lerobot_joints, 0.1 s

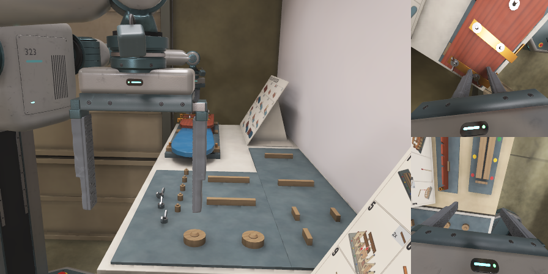R joints 100 55 -93 87 -85 96 -73, 642 -418 176, 0 0 -100, -96 -28 0, 128. L joints 92 109 -93 92 89 -89 -46, 279 787 79, -1 0 -100, -49 -87 0, 43. Torso joints 643. Base. Camera 837 -777 360, -29 93 -24, 95 30 2
{"right_j1.pos": 100.3, "right_j2.pos": 55.0, "right_j3.pos": -92.8, "right_j4.pos": 87.4, "right_j5.pos": -84.6, "right_j6.pos": 95.7, "right_j7.pos": -73.4, "right_grip.pos": 100, "left_j1.pos": 91.6, "left_j2.pos": 108.5, "left_j3.pos": -92.8, "left_j4.pos": 91.6, "left_j5.pos": 89.2, "left_j6.pos": -88.9, "left_j7.pos": -46.1, "left_grip.pos": 34, "t1.pos": 642.5, "forward.pos": 0.0, "left.pos": 0.0, "turn_left.pos": 0.0}

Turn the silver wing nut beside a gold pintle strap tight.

{"right_j1.pos": 100.5, "right_j2.pos": 55.0, "right_j3.pos": -92.8, "right_j4.pos": 87.4, "right_j5.pos": -84.4, "right_j6.pos": 95.9, "right_j7.pos": -73.4, "right_grip.pos": 100, "left_j1.pos": 91.3, "left_j2.pos": 110.9, "left_j3.pos": -92.3, "left_j4.pos": 97.2, "left_j5.pos": 89.2, "left_j6.pos": -89.0, "left_j7.pos": -39.3, "left_grip.pos": 34, "t1.pos": 640.3, "forward.pos": 0.0, "left.pos": -0.1, "turn_left.pos": 0.0}
